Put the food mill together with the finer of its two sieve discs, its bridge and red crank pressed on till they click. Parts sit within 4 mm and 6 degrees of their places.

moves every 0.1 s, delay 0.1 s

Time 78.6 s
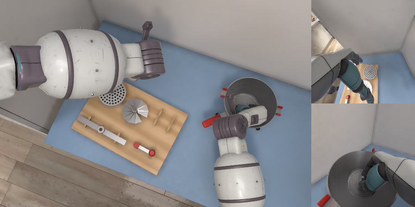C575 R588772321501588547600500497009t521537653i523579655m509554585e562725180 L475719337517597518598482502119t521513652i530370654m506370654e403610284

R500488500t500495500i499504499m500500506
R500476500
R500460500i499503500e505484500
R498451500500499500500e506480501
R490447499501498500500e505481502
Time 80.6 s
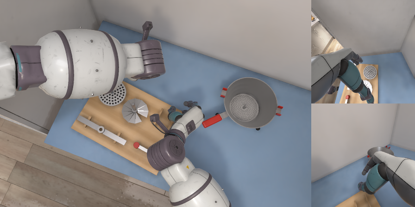C575 R519745314479580556594501534016t521533653i523583655m509554592e563723177 L475719337517597518598482502119t521513652i530370654m506370654e403610284

R445505494503491502500e494513511
R446505494503491502500e492514513
R451506495503491501500e491514512
R458509495503492501500e492514509
R473513497
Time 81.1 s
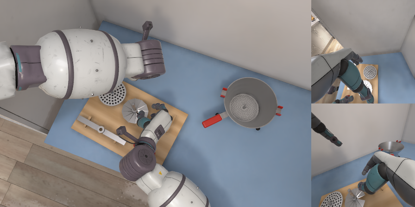C575 R489748311468576556587500550016t521533653i523583655m509554592e558732184 L475719337517597518598482502119t521513652i530370654m506370654e403610284

R487515498
R497512499
hold
hold
hold
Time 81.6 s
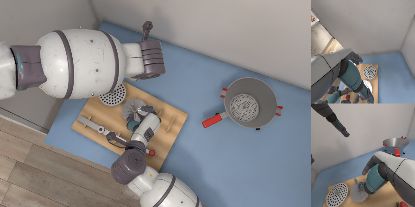C575 R484753310466575556586500552016t521532653i523583655m509554592e557735184 L475719337517597518598482502119t521514652i530370654m506370654e403610284

hold
R497507506
R494515511
R493519514
R494517513e493508509
R494515511e495506508
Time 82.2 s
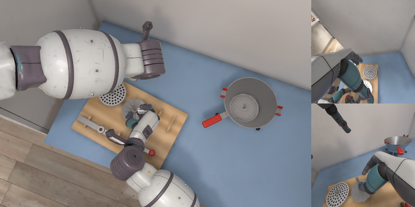C575 R482758315466575556586500552016t521532653i523583655m509554592e554739188 L475719337517597518598482502119t521513652i530370654m506370654e403610284

R494513509
R494512508
R496511508
hold
R499503502
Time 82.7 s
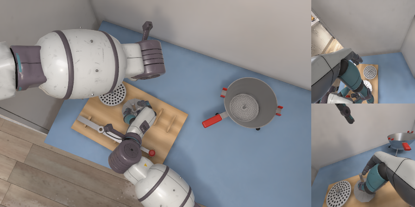C575 R479764319466575556586500552016t521532653i523583655m509554592e551742191 L475719337517597518598482502119t521514652i530370654m506370654e403610284

R500500500
Rt500502500i500498500
Rt501505500i501494500
hold
Rt500504500i501494500
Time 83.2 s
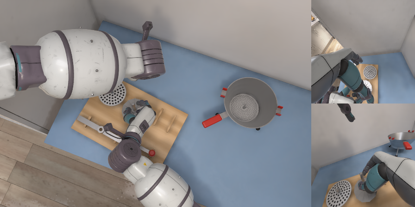C575 R479765319466575556586500552011t522536653i523579655m509554592e551742191 L475719337517597518598482502119t521514652i530370654m506370654e403610284

Rt500503500i501495500
Rt499503500i500495500
Rt499504500i500495500
Rt500504500i501495500
Rt500504500i501494500
